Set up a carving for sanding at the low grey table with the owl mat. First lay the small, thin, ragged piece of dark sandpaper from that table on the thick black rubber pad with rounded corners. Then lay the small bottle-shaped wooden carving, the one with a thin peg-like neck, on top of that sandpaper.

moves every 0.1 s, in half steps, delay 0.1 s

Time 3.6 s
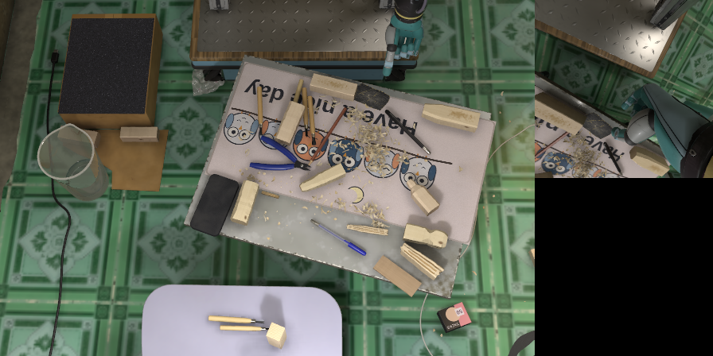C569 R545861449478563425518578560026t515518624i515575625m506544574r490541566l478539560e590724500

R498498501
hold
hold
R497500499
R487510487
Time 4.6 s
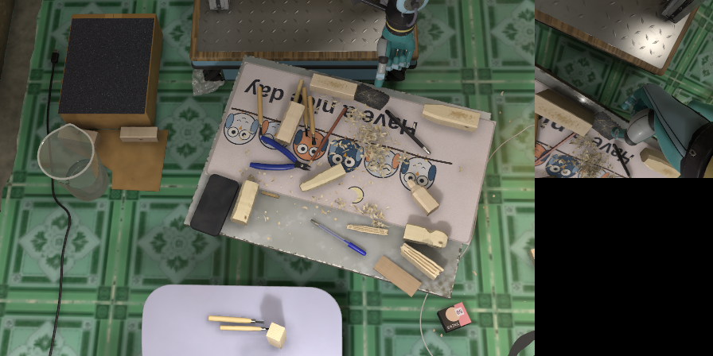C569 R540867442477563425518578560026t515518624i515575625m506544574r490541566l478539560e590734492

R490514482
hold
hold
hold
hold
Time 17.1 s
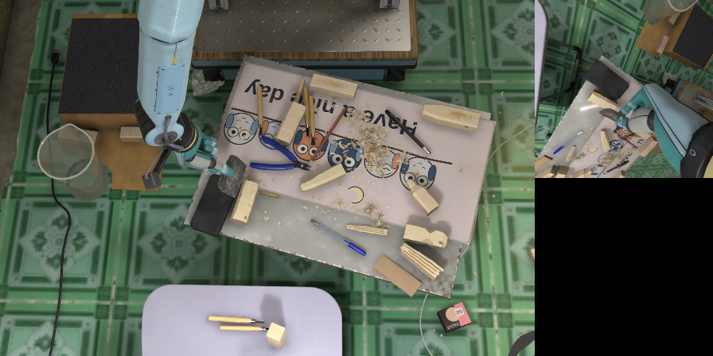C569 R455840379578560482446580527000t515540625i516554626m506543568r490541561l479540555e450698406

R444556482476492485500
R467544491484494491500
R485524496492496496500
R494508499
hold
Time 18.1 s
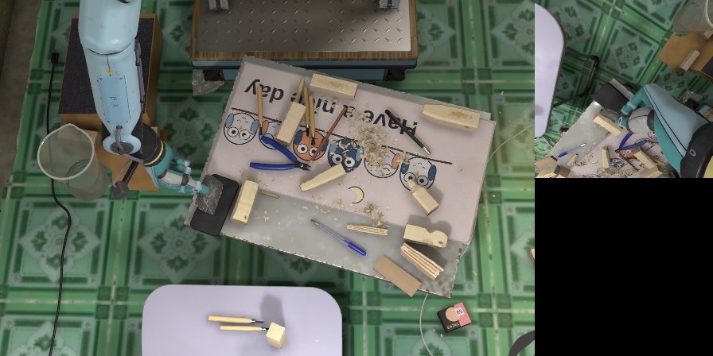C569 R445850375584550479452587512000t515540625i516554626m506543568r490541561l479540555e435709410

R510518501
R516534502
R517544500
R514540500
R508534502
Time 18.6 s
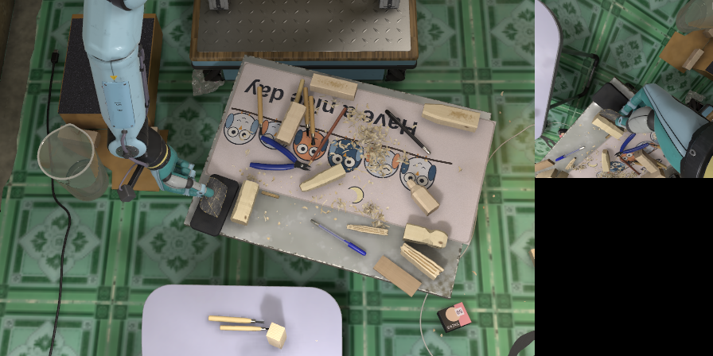C569 R448856375584550479452587512000t515540625i516554626m506543568r490541561l479540555e435715409

R503524501
hold
R500504500
hold
hold
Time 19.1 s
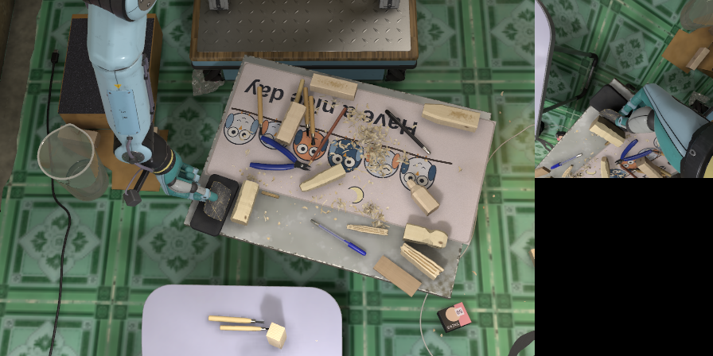C569 R448860375584550479452587512000t515540625i516554626m506543568r490541561l479540555e434718408

hold
hold
hold
R503496501
hold
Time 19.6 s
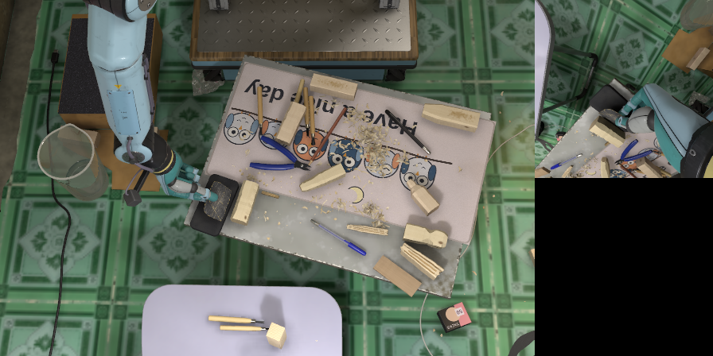C569 R448860375584550479452587512000t515540625i516554626m506543568r490541561l479540555e434718408

hold
hold
R499496503
R497494502t500506498i501494498m500500501r500500501l500500501
R495494503t500500499i500500499m500500504r500500502l500499503
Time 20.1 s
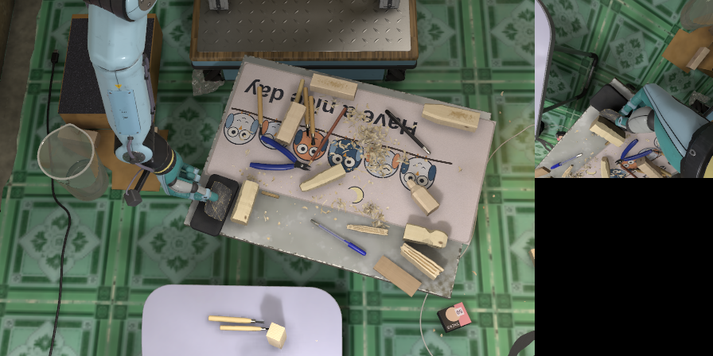C569 R448860375584550479452587512000t515540625i516554626m506543568r490541561l479540555e434718408

R495494503t500494499i499506499m500500506r500498503l500499504
R492496503t500492499i499507499r500499503l501499503
R488496503i499507500r500500502
R482496505t500497500i500503500
R476496507r500501501
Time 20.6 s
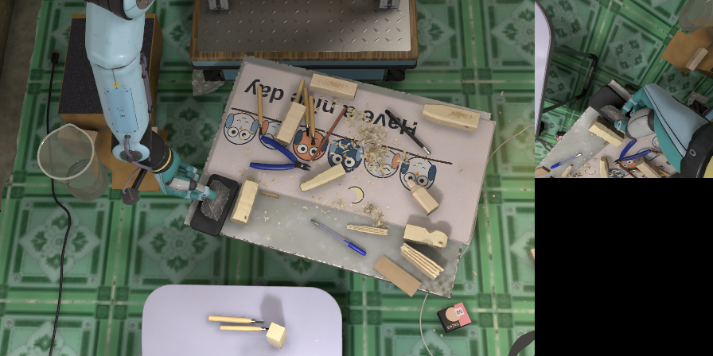C569 R447859376584550479452587512004t515532624i515561625m506543575r490540565l479539559e433718409

R474494508
R473488506r500500501
R477474506
R480460506
R486446504
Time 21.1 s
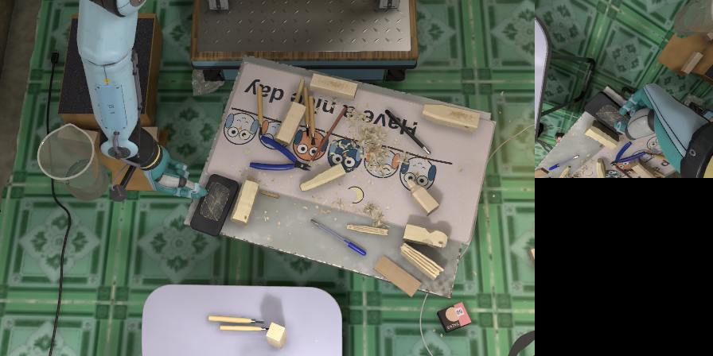C569 R441857377584550479452587512005t515532624i516561625m506543575r490540566l479539559e431715410

R491440504
R496444501
R499458503
R501474502
hold
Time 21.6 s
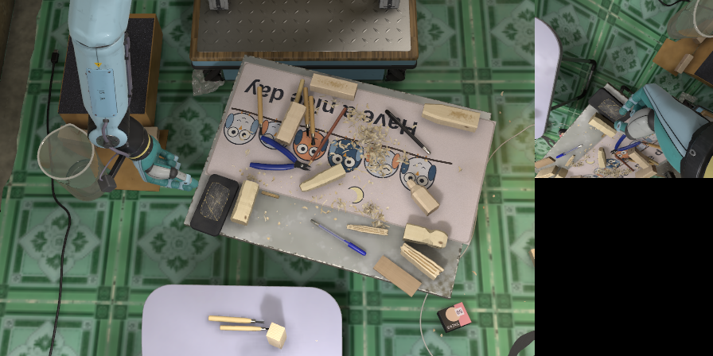C569 R439846378584550479451587512005t515532624i516561625m506543575r490540566l479539559e433706412

hold
hold
hold
Rt500496501i500507502m500500504
Rt500482503i499522503m499504521
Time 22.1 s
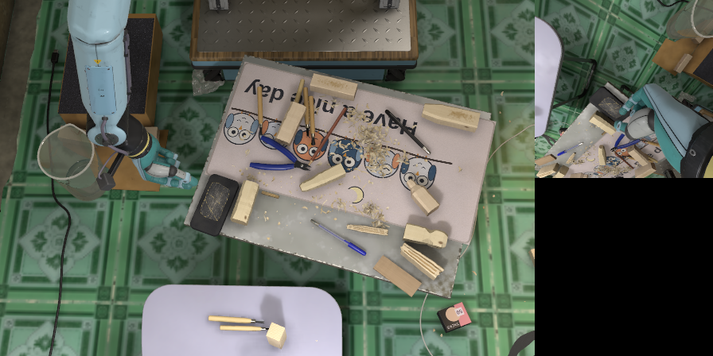C569 R439845378584550479452587512005t515532624i516561625m506543575r490540566l479539559e433705412

Rt500467501i505534501m498525542
Rt500463498i505533498m499554543
Rt500473496i506523496m500552526
Ri504511497m502537507
Ri503504499m502516500
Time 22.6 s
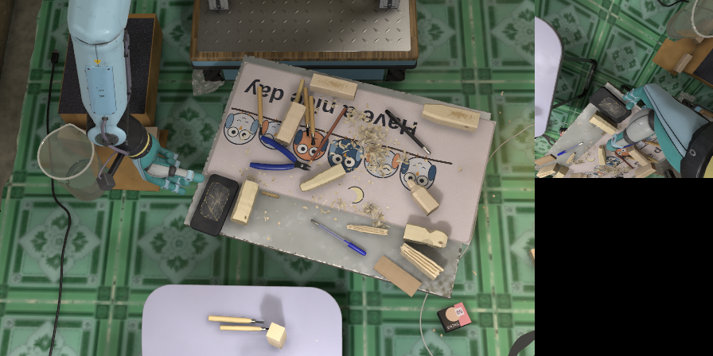C569 R440846378584550479452587512094t515491624i521603625m505596626r490540566l479539559e433705412

hold
R506496498500498500500t500501500i501495501m500498499
R530490492508490502500t500504501i500495501m500495500
R563484482515480504500t500506501i500496500m500494500
R600484476520474508500t500508501i500495500m500494500
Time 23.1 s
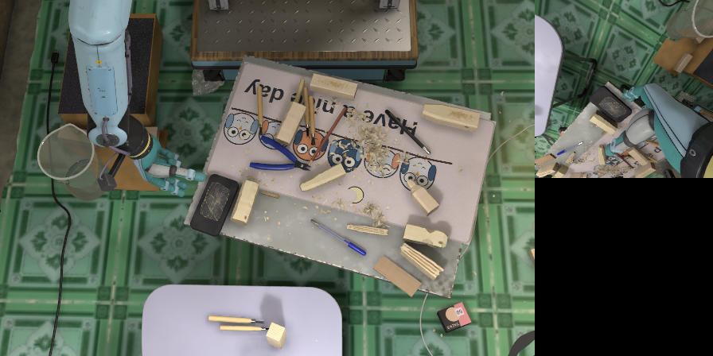C569 R442845377584551482451586513095t515491624i524601625m506602625r490540566l479539559e439705409

R620488477519474511500t500508500i500493500m500494500
R635492482516478513500t500505500m500495500
R638494487510480518500t500505500i500495500m500495500
R640494493503482522500t500506500i500495500m500495500
R639494496495484525500i500494500m500494500
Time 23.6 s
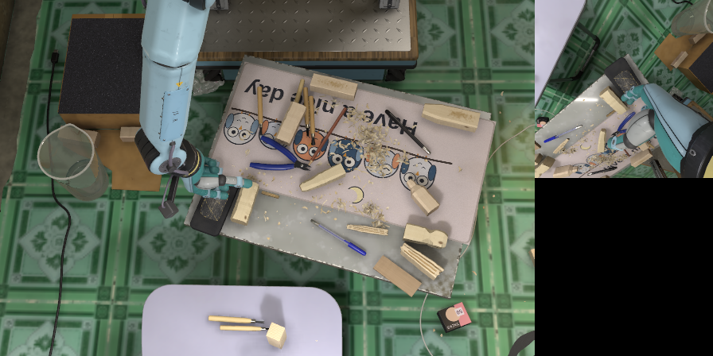C569 R469843374580560504440579513076t515501624i524592625m506593625r490540566l479539559e471701400

R640496500487486528500t500505500i500495500m500495500
R641496502480488528500t500505500i500494500m500495500
R643496508476488528500t500505500i500495500m500495500
R642496511470488530500t500505500i500495500m500495500
R642498513465488531500t500505500m500495500
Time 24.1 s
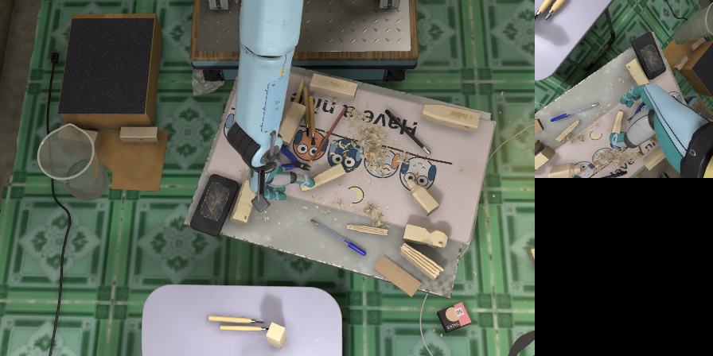C569 R499844374566575503425566498060t515509624i524583625m506585625r490540566l479539559e499694403

R641498516459488532500i500498500m500498500r500500499e587492521
R640500519454488531500t500501500r499500500e584508518
R642500520446488531500t500501500i500499500m500499500r500501500
R640504522441486530500r500500501
R637508521437486528500
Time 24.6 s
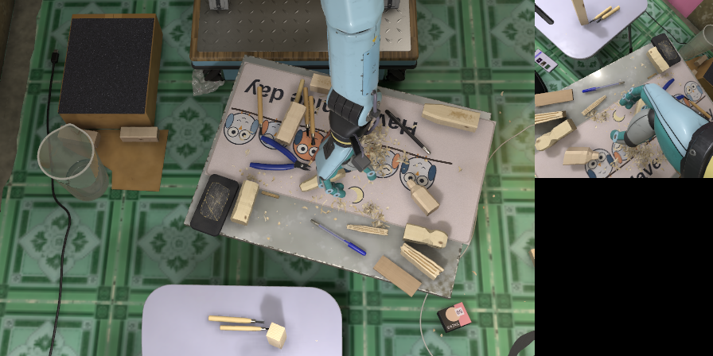C569 R529844376547586481413541472053t515513624i523580625m506581625r490540566l479539559e521696408

R627514523436486526500
R613516521436486524500
R588520516446488520500e623596557
R563520508457490515500
R536516503472496509500
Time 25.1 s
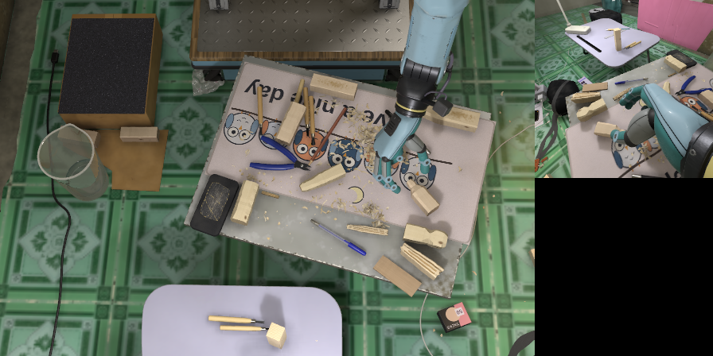C569 R553847379535578448413507451052t515513624i523580625m506581625r490540566l479539559e550715420

hold
R504502499
hold
hold
hold
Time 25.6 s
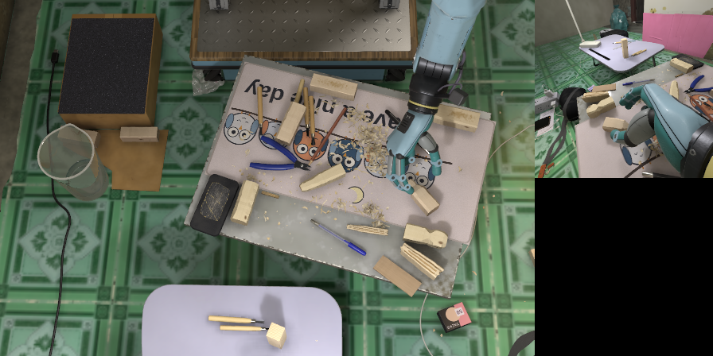C569 R556849379534574442413500450052t515513624i523580625m506581625r490540566l479539559e553719422

hold
hold
hold
R497498499
hold
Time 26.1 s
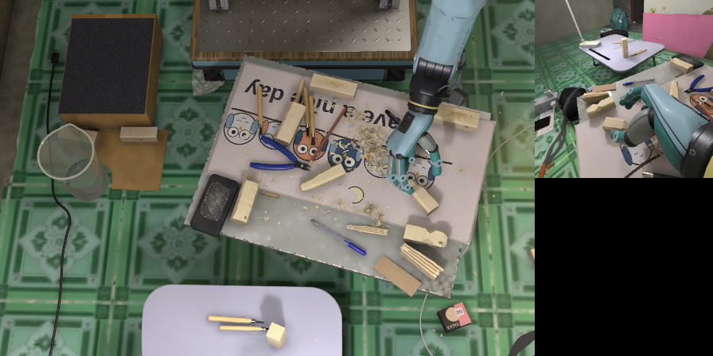C569 R556849379534574442413500450052t515513624i523580625m506581625r490540566l479539559e553719422

hold
R497496499500498500500
hold
hold
R509516492m500499500
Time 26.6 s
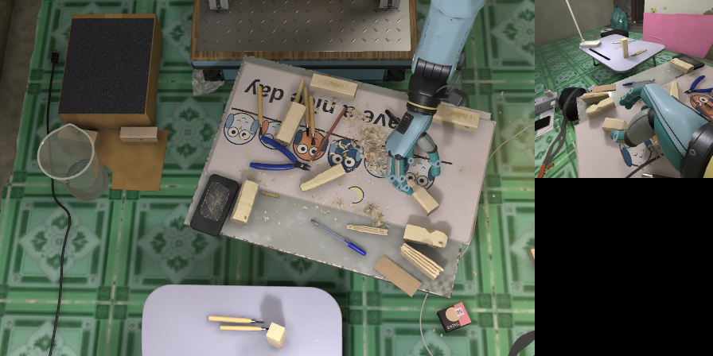C569 R556849379534574442414500449052t515513624i523580625m506581625r490540566l479539559e553719421

R516534484t500501500i500498500m500498500
R518552481t500503500i500499500m500499500r500500499
R515556483t500507500i500497500m500497500r500500498l500500499e504562499
R509550489t500502500r500501500l500501500e502554499
R504538495t500503500i500497500l500501500e498544497
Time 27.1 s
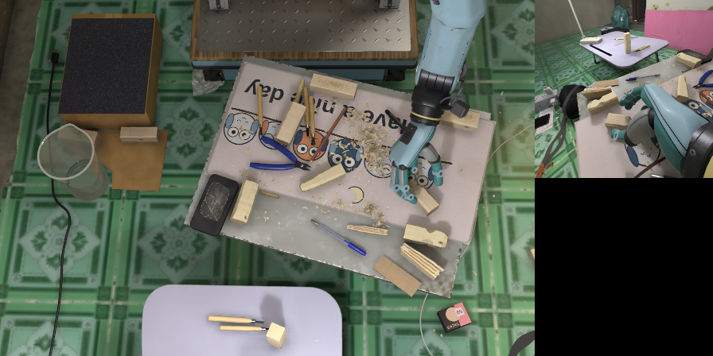C569 R559858375534574442414500449045t515518624i523578625m506578625r490540565l479539559e554729421

R502520499t500499500i500499500r500500501l500500501
R500508500t500499500
hold
Rt500501500i500498500m500498500
Rt500505500i500495500m500495500
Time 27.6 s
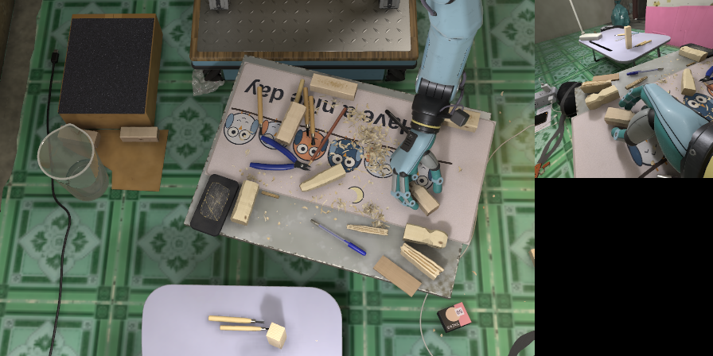C569 R559863375534574442414500449044t515517624i523576625m506577625r490540566l479539560e554732421

hold
Rt500504500i500495500m500495500
Rt500504500i500495500m500495500
Rt500504500i500495500m501500500
Rt500504500i500495500m500501500
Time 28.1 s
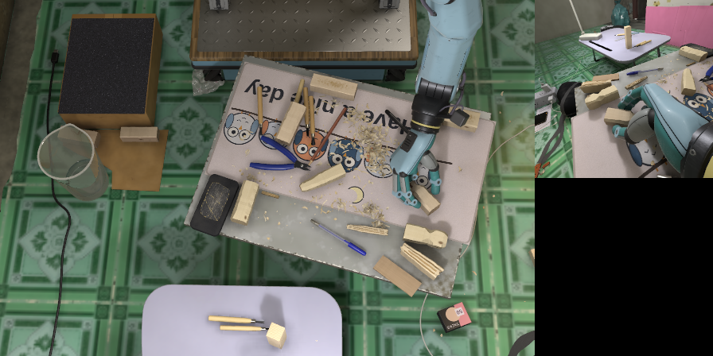C569 R559863375534574442414500449030t515524624i523568625m506570625r490540566l479539560e554732421

Rt500499500i500495500
Rt500504499i500498499m500496499r500500499l500500499
Rt501510497i499496498m500493498r500500497l500500497
Rt501516496i499495498m500492498l501500497
Rt501514497i499494499r500500497
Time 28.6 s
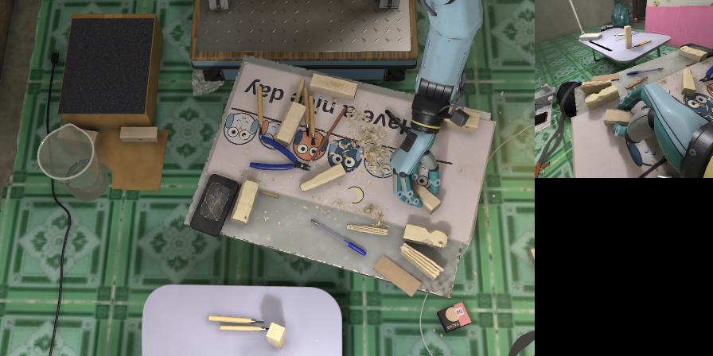C569 R559863375534574442414500449027t515525624i524567625m507569625r490540564l478539558e554732421

Rr500500497l501501497
Ri499493498r500500497
Rr500500497l500500498
Rr500500497l500500498
hold
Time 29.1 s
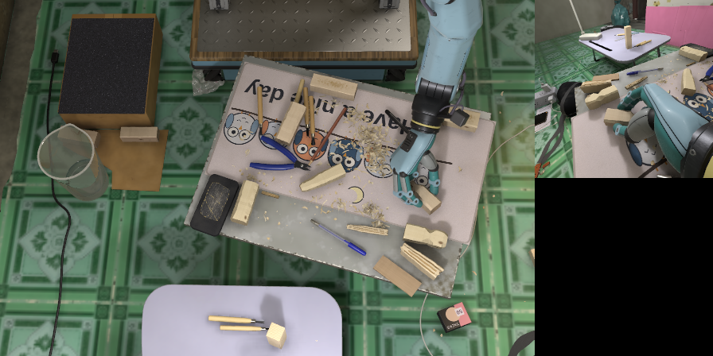C569 R559863375534574442414500449027t515526624i523566625m507569625r490540560l479540554e554732421

Rr500501498l500501498
hold
R501496502
Rr499501499l500501499
hold
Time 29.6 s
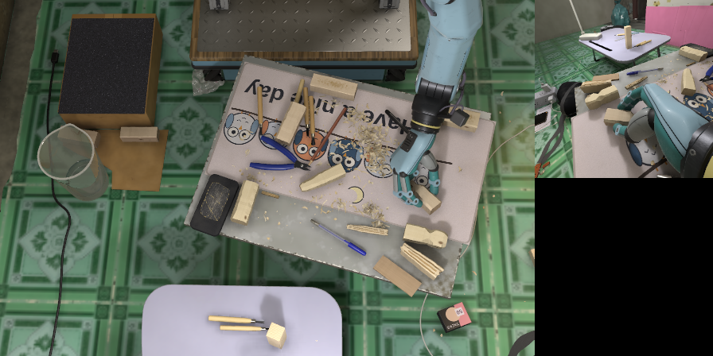C569 R559862375534574442414500449027t515526624i523566625m507569625r490541558l478541552e554732421

hold
R500498500r500501499
hold
hold
hold
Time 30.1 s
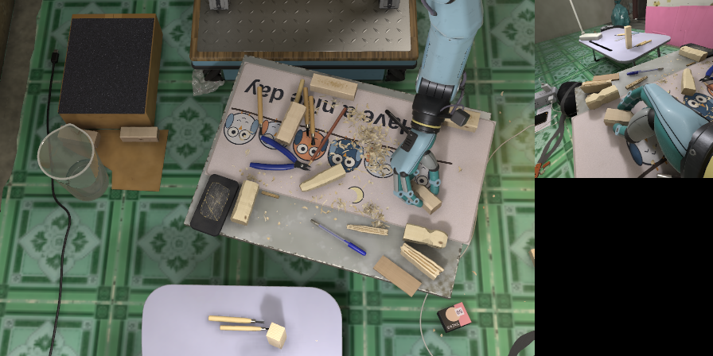C569 R559862375534574442414500449027t515526624i523566625m507569625r490542556l478542551e554732421

hold
hold
hold
hold
hold
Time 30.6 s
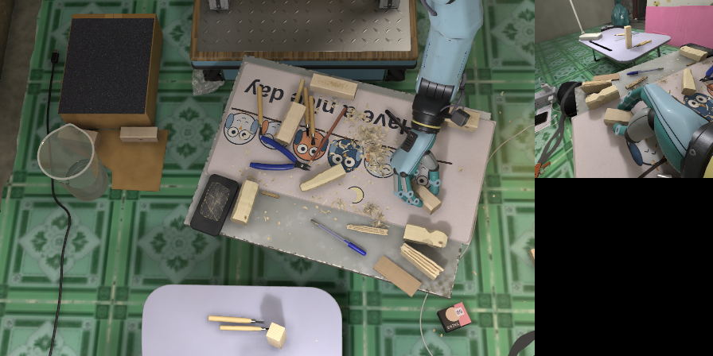C569 R559863375534574442414500449027t515526624i523566625m507569625r490542556l478542551e554732421

hold
R498480501497502499500
R494460502496506498500
R478440500492510496500
R460432498488516493500e486450490
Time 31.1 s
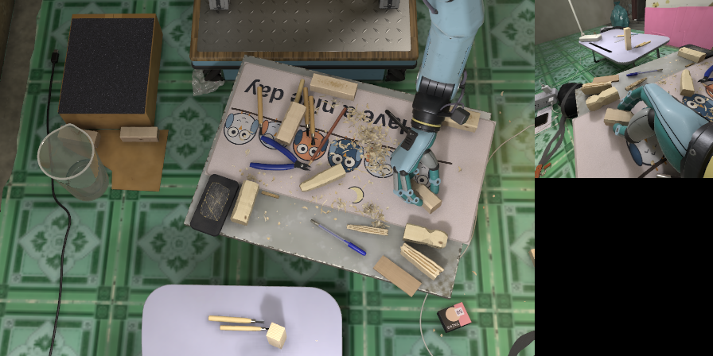C569 R559859375533573441413500451027t515526624i523566625m507569625r490542556l478542551e554728421

R427438496483524492500e481464486
R402450494478530493500e475480481
R383468494478534496500e474500479
R376480494480534499500e469514475
R372490497482534502500e464520471
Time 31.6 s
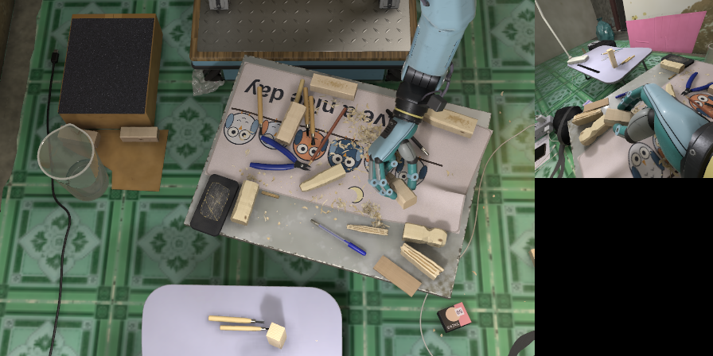C569 R537847373521562425404499472027t515526624i523566625m507569625r490542556l478542551e549724417

R371494498485534503500e461524471
R369496499489534505500e454522468
R369496499493534504500e448514465
R372496499496532505500e446510466
R372498499499532506500e441508465
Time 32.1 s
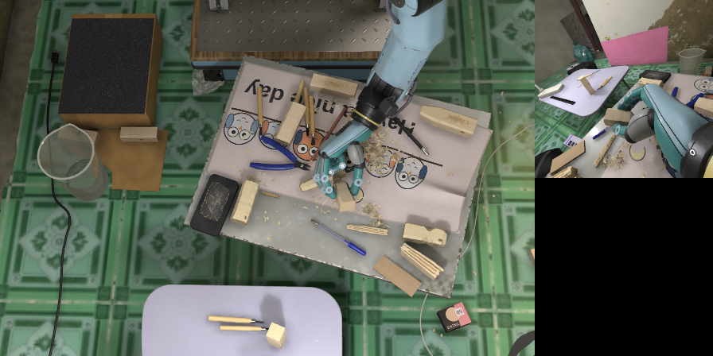C569 R511846372502556417400495494027t515526624i523566625m507569625r490542556l478542551e538728410

R370496501503530505500e436500466
R370496501505530504500e428496464
R370494503507528500500
R371496505511528498500
R371498505514526493500
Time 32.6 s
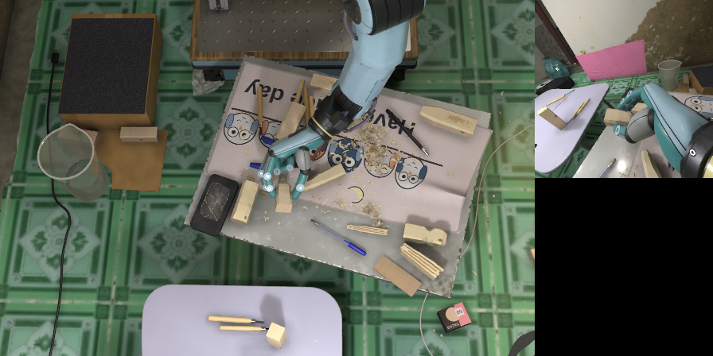C569 R481846372482558421402492516027t515526624i523566625m507569625r490542556l478542551e523726403

R371504505518526490500e399476469
R376514506520524487500e391476470
R389528507520520484500
R420544506516516484500
R450552505511512488500
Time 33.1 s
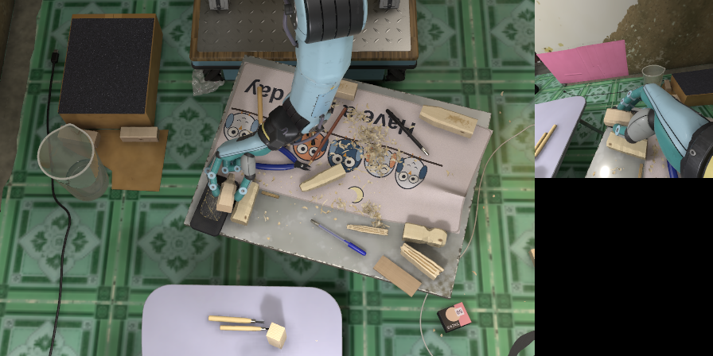C569 R455850374475570433406497533027t515526624i523566625m507569625r490542556l478542551e502723397

R479552502506508491500
R491538501
R498524501
R500512500
hold
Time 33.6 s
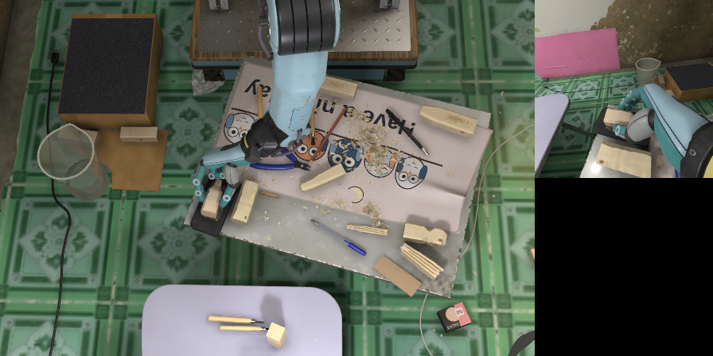C569 R450860374475574437407501537027t515526624i523566625m507569625r490542556l478542551e499729396

hold
hold
hold
hold
hold
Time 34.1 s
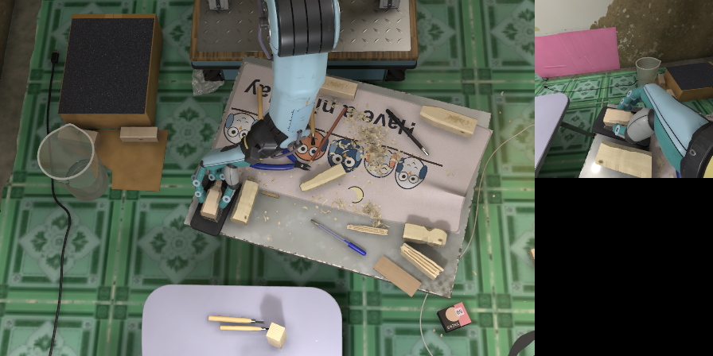C569 R450860374475574437407501537027t516526624i523566625m507568625r490542556l478542551e499730396

hold
Rt500507498i500497499m500497499
Rt500499500i500499500m500499500
Ri500501500m500501500
hold
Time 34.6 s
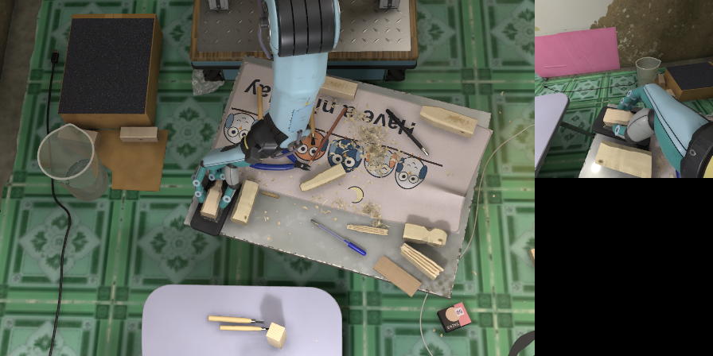C569 R450860374476574437407501537029t516524624i524567625m507569625r490542556l478542551e499730396

Rt500499500i500501500m500502500
Ri500501500
Rt500496500i500504500m500504500
Rm500503500
Ri500504500r500499502l500499501
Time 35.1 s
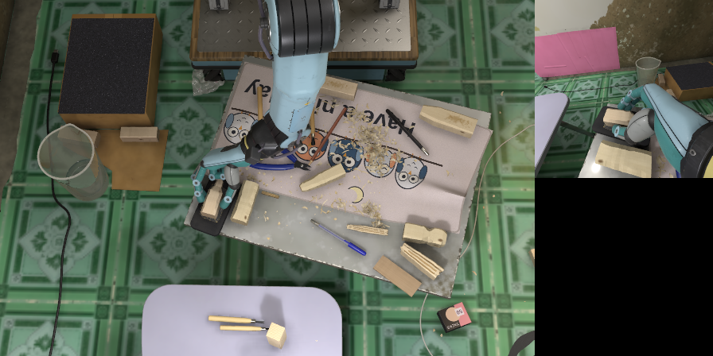C569 R450860374475574437407501537035t516521624i524571625m507572625r490542556l478542551e499730396

Rt499499500m500501500r500498506l501498505
R501488502t499498500i500503500m500502500r500500505l500499504
R501474502r500500503l500499503e496476501
R503454508t500497500i500503500m499503500r500500502l500500502e497458502
R504436514498500501500t500497500i500503500m499503500r500500502e505442504
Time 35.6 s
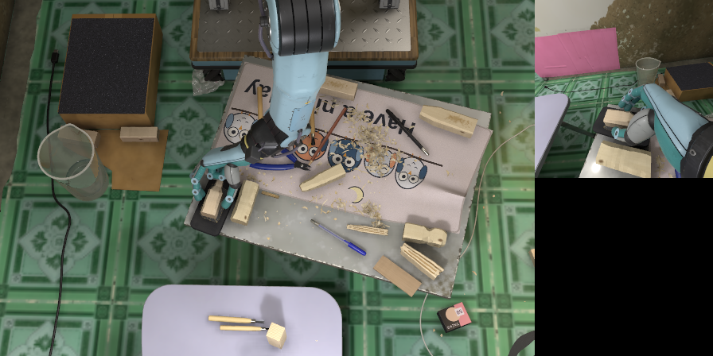C569 R450858375475574437407501537041t515519624i524575625m507575625r490541562l478540556e499726396

R511426531491500504500t500497500i500503500m500503500r500500502l501500502e519440507
R520426554484502508500t500496500i500504500m500504500r500500502e533458509
R525432570480502509500m500502500r500500502l500500502
R525442570478502510500t500495500i500505500m500504500
R521454560481502508500t500498500i500502500m500502500r500499501
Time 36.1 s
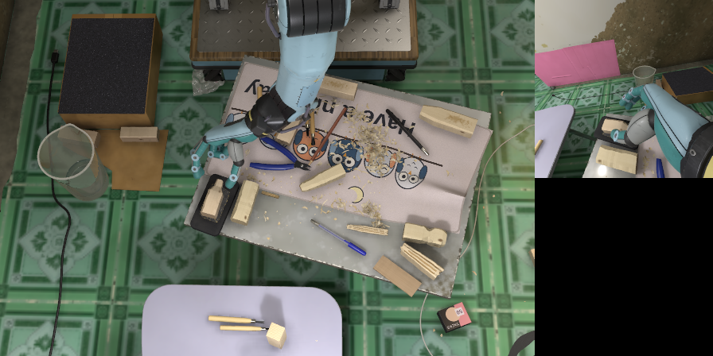C569 R454842385472566430407500538053t515513624i524581625m506581625r490541565l478540559e505717398

R518464548486502507500t500496500i500503500m500504500l501499501
R512476533489502505500
R505486518t500498500
R503494508
hold
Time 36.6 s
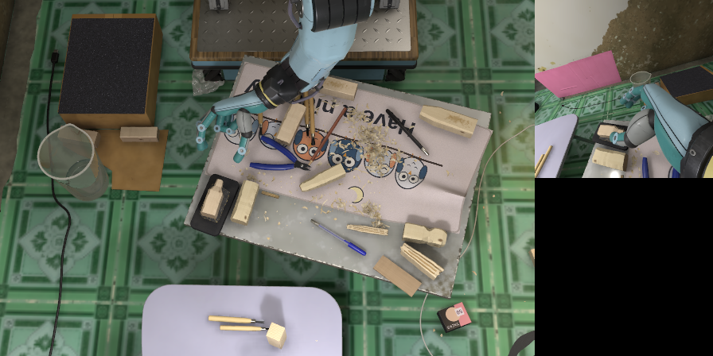C569 R456836392469559426408500539059t515509624i524584625m506584625r490540566l479539560e510717399

hold
hold
hold
hold
hold
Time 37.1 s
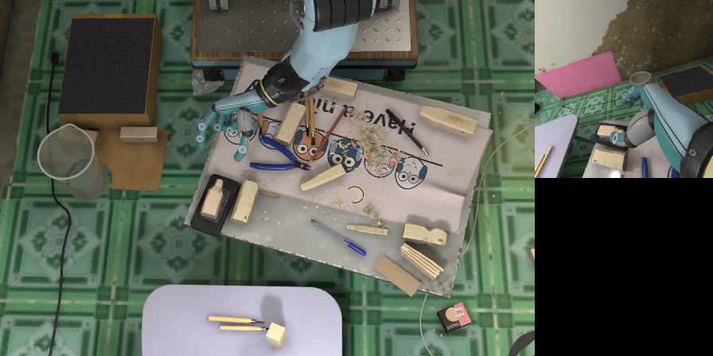C569 R457836392469559426408500539059t515509624i524584625m506584625r490540566l479539560e510717399

hold
hold
hold
hold
hold
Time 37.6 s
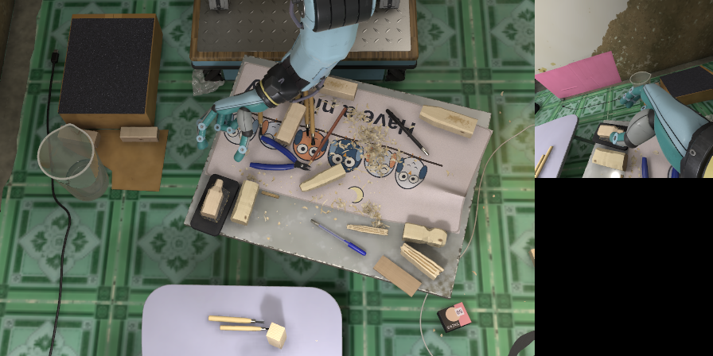C569 R457836392469559426408500539059t515509624i524584625m506584625r490540566l479539560e510717399

hold
hold
hold
hold
hold
